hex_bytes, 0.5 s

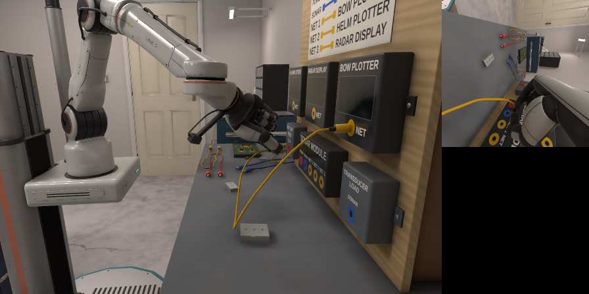R 149 185 714, 79 61 1, -8 8 99, 1, tips 25 50 153, 26 82 156, 9 64 89, -14 61 79, -31 59 72. Base. Camera 1175, 0 23 97, 100 1 0

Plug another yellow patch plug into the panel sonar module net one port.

7657CC92A9488098A4FFF7F47FA807800800800800800800800800800800800800800800800
